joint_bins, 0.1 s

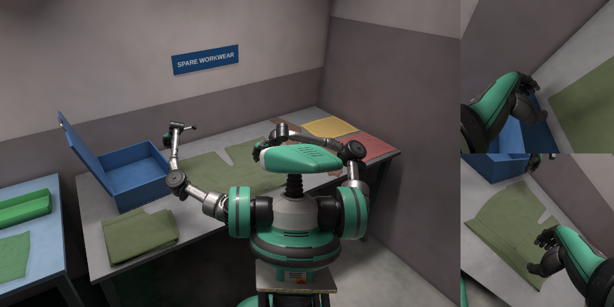R joints 125 16 -68 108 -97 87 -128, 435 109 186, -1 -1 -100, 74 67 -1, 46, tips 15 17 124, 21 78 125, 4 79 125, -12 79 122, -28 82 110. L joints 113 64 -69 61 59 -78 20, 659 585 118, -4 11 -99, -88 -48 -2, 52, tips 15 -14 124, 21 -81 126, 4 -81 125, -12 -81 122, -27 -83 109. Torso joints 88. Base. Camera -735 160 1003, 83 7 -55, 5 -100 -4

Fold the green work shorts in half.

124 122 126 129 125 120 122 129 128 128 128 128 128 128 128 128 128 128 128 128 128 128 128 125 129 128 129 128 131 129 138 128 128 128 128 128 128 128 128 128 128 128 128 128 128 128 128 128 128 128
